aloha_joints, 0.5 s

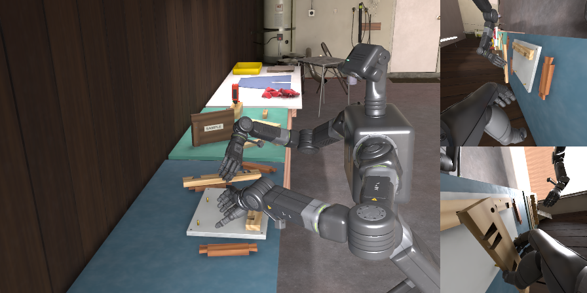R joints 42 45 -26 92 92 -77 -96, 523 -231 121, 53 17 -83, -31 95 0, 45, tips 15 16 124, 21 77 126, 4 77 125, -12 69 122, -27 72 109. L joints 69 80 -71 121 104 -33 -84, 461 248 193, 74 -9 -67, 11 99 0, 62, tips 15 -8 124, 21 -85 125, 4 -86 126, -12 -85 122, -28 -87 109. Torso joints 288. Base. Camera 263 1415 842, 16 -93 -34, -99 -15 -4
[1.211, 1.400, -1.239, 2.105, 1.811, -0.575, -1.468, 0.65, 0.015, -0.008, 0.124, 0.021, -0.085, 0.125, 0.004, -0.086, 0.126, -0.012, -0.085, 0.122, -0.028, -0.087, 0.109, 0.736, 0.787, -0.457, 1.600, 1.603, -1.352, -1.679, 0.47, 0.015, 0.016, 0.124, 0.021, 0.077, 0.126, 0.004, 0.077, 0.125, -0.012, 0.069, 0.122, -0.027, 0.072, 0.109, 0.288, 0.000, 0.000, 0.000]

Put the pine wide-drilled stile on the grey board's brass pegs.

[1.217, 1.394, -1.239, 2.110, 1.791, -0.579, -1.446, 0.65, 0.015, -0.008, 0.124, 0.021, -0.086, 0.125, 0.004, -0.086, 0.125, -0.012, -0.085, 0.122, -0.028, -0.087, 0.109, 0.731, 0.791, -0.452, 1.594, 1.610, -1.352, -1.689, 0.32, 0.016, 0.043, 0.118, 0.021, 0.061, 0.123, 0.004, 0.067, 0.123, -0.012, 0.069, 0.122, -0.027, 0.072, 0.109, 0.288, -0.009, 0.046, 0.003]
